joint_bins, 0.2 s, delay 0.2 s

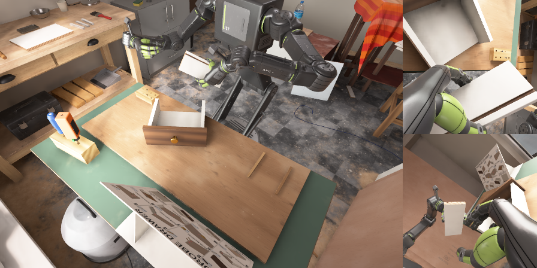R joints 29 28 1 79 121 -98 21, 428 -192 1075, -65 76 3, 76 65 2, 40, tips 15 20 124, 23 74 125, 6 75 125, -10 40 66, -22 39 60. L joints 66 64 -64 121 105 -59 101, 387 94 1062, -30 -91 -29, -60 -5 80, 79, tips 14 0 125, 24 -94 126, 6 -94 125, -10 -42 56, -22 -42 51. Torso joints 445. Base. Camera 970 724 1594, -45 -49 -74, -75 66 1

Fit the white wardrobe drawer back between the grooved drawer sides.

128 113 121 122 131 132 133 107 128 128 128 128 128 128 128 128 128 128 128 128 128 128 128 121 113 126 125 140 142 110 170 128 128 128 127 129 127 129 128 127 128 128 128 128 128 128 128 128 128 128
